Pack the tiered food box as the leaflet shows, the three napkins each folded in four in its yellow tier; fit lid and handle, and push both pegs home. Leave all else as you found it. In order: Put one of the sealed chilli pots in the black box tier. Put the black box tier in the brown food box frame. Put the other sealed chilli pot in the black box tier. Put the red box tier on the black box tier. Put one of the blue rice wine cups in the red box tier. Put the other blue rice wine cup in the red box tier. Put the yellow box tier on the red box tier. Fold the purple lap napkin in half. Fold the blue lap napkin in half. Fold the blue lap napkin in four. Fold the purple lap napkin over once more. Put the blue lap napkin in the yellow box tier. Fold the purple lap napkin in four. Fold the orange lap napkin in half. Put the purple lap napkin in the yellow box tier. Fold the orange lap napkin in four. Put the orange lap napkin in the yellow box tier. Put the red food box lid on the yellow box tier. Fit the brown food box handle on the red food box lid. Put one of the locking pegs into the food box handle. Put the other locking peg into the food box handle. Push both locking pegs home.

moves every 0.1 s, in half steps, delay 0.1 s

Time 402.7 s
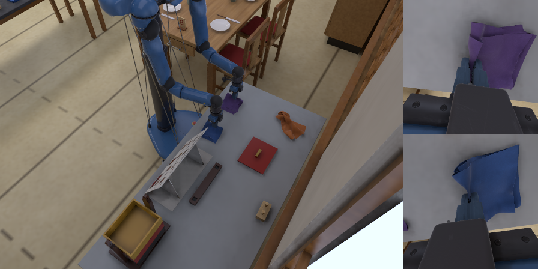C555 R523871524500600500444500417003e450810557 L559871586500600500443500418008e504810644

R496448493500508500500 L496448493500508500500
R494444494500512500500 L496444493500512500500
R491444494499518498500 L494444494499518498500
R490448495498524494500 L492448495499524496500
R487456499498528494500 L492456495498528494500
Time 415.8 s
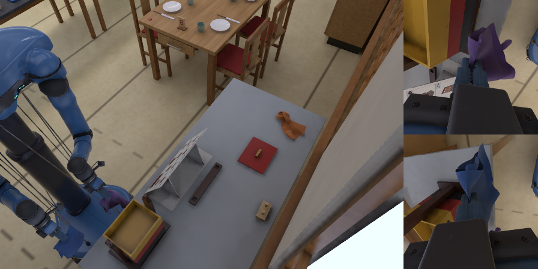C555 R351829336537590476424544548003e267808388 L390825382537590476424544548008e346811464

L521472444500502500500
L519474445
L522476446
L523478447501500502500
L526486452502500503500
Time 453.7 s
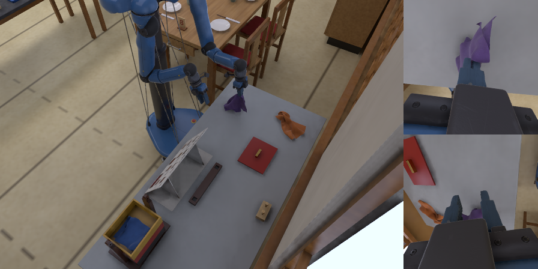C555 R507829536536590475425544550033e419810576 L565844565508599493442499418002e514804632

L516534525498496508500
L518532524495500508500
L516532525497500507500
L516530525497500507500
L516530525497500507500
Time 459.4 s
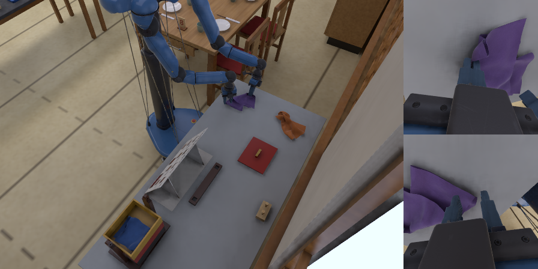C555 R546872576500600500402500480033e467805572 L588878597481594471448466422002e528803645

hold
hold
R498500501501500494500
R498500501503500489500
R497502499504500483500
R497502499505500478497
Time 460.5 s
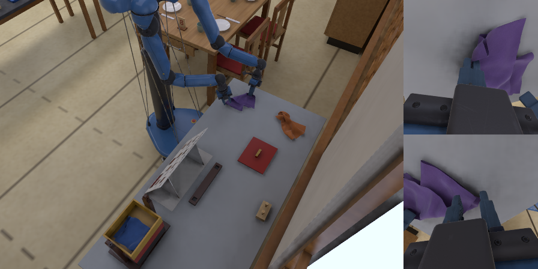C555 R546873576529595506406530481030e449810571 L588878597481594471448465422002e528803645

R496500500507500470497
R496502500507500470500
R497502499505500471500
R500502500506500475500
R503506501504500481500
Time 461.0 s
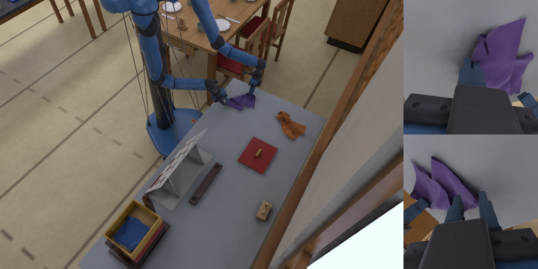C555 R545874576557581512420558484027e432811571 L588878597481594471448466422002e528803645

R506510501501500487500
R506510501
R508508502
R509506504
R509504504
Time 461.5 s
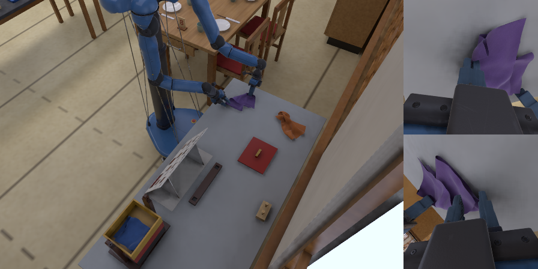C555 R546876576563577513425564484027e432811571 L588878597481594471448466422002e528803645

R511500503
R510498501
R508500502
R506500501
R504500502
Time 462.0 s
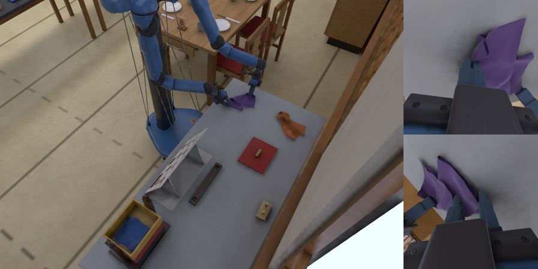C555 R549877577563577513425564484027e435811571 L588878597481594471448466422002e528803645

hold
hold
R500498500
hold
R500500500500500500495
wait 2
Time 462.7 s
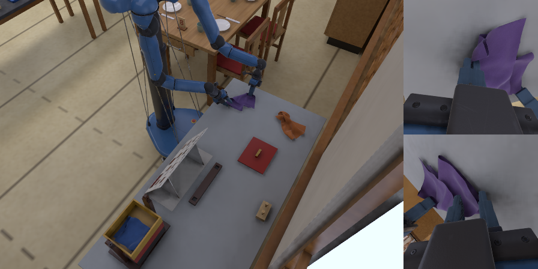C555 R550877577563577513425564484027e436811570 L588878597481594471448466422002e528803645

hold
R502500499500500500497
hold
hold
R500500500500500500496
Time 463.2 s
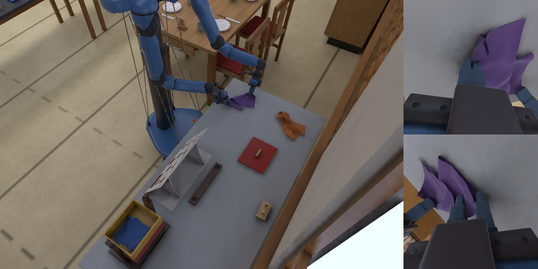C555 R550877577563577513425564484019e436811571 L588878597481594471448466422002e528803645

hold
R500500500500500500496
hold
R501500502
hold
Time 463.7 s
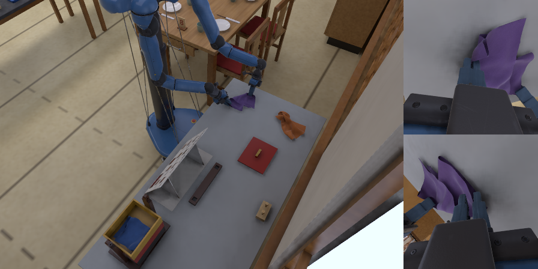C555 R550877577563577513425564484011e436811570 L588878597481594471448466422002e528803645

hold
R500500500500500500496
hold
R500500500500500500495
R500502500
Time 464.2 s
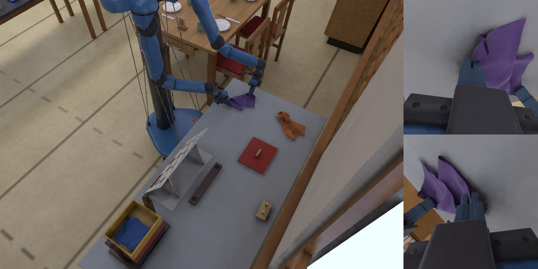C555 R550877577563577513425564484002e436811570 L588878597481594471448466422002e528803645

hold
hold
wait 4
R500496500
R499490498
R499486498
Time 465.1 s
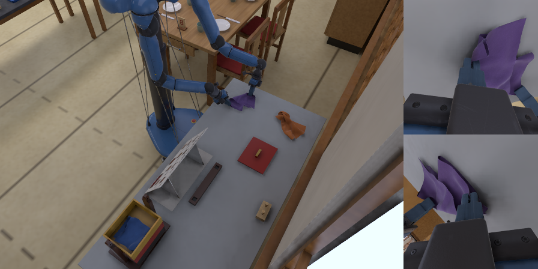C555 R550877577563577513425564484002e436811570 L588878597481594471448466422002e528803645

R499484498
R498482497
R498482497
R499486498
R499490498
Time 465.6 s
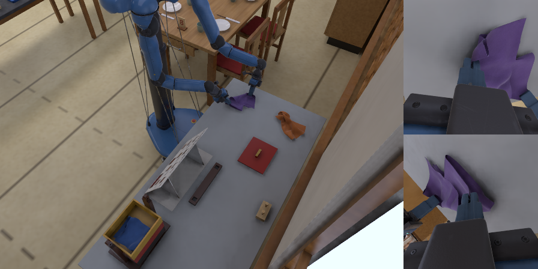C555 R550873576563577513425564484002e435811570 L588878597481594471448466422002e528803645

R500494500
hold
hold
L500500500500500500504
hold
L501498502500500500506
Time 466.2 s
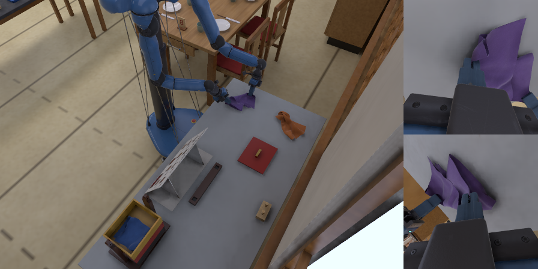C555 R550871576563577513425564484002e435811571 L588878597481594471448466422002e528803645

hold
L501496502500500500507
L501494502
L500494504500500500506
L502492506
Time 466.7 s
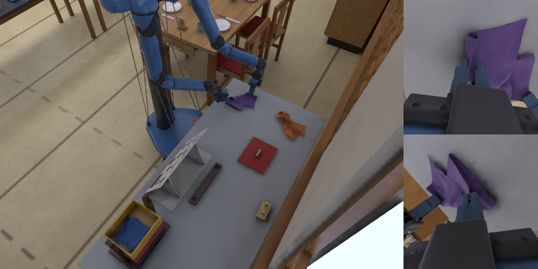C555 R550871576563577513425564484002e435811570 L588877598481594471448466422013e528803646

L503490505500500500506
L506486506501504497500
L506484506502510496500
L506482501503520493500
L506480498503528489503
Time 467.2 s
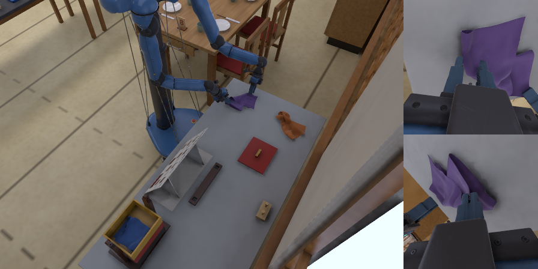C555 R550871576563577513425564484002e435811571 L589874599481594473445467423025e528803646

L507478496503532486500
L505480497503534486500
L505480497503534486500
L504482495504534488500
L505482492503534489500
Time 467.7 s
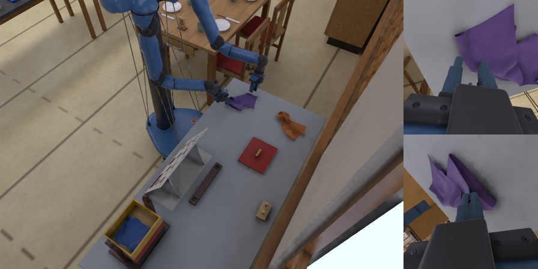C555 R550871576563577513425564484002e435811571 L591868598487597481419478446028e527803644

L506484491503534489500
L504488488504536491500
L502492485502536492500
L501498483501536494500
L499500479502536496500
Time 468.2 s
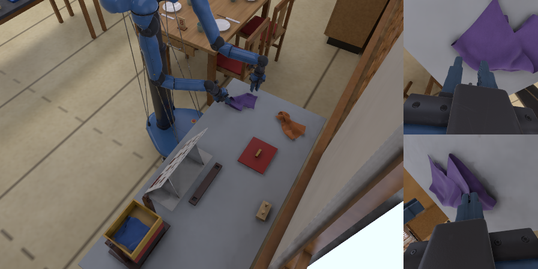C555 R550871576563577513425564484002e435811571 L592865595490599487405487473028e528802642

L500500477501536494500
L500502477501536494500
L500502477501536497500
L500502477501536497500
L498502478502536496500
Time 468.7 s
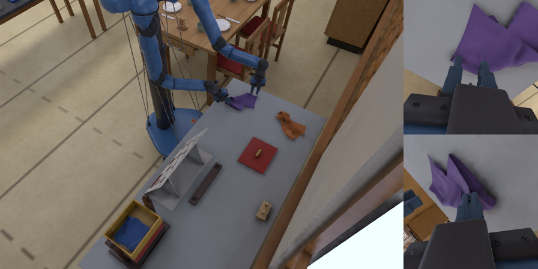C555 R550871576563577513425564484002e435811571 L592865589490599491401491508028e530799637

L498500478502536496500
L501500478501534494500
L500502477500534496500
L500502477501536497500
L501502478502536496500
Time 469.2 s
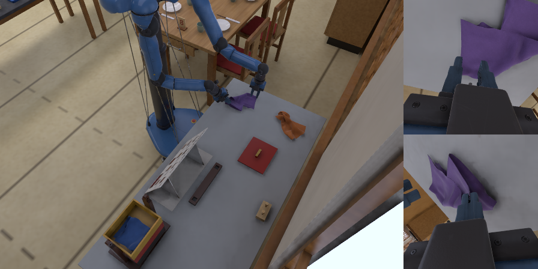C555 R550871576563577513425564484002e435811571 L592866582492600496410495544028e533796631

L500502477502536496500
L500502477500536496500
L500502477500536496500
L501502478502536496500
L501502476502536496500
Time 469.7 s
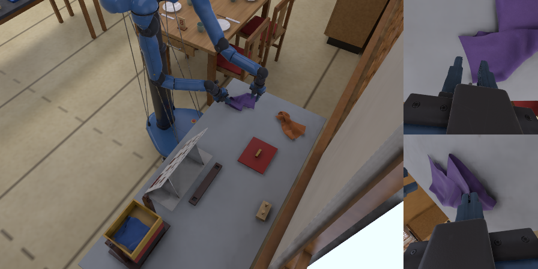C555 R550871576563577513425564484002e435811571 L591867577495600499429497570028e534794627

L500506477501536494500
L500514481500532496500
L499522484501524497500
L501528490502514499500
L502528496
